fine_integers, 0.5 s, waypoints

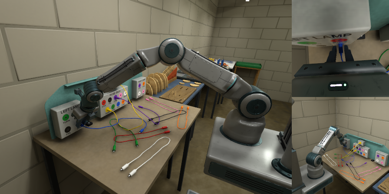R 752 272 69, 49 -3 -87, -6 -100 0, 23. Base. Camera 173 723 492, 42 -83 -37, -88 -46 4
75191,27224,6880,30182,-911,8004,2331,0,0,0

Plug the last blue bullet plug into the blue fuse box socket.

72174,26142,9962,30180,-917,7973,2331,29,0,-8
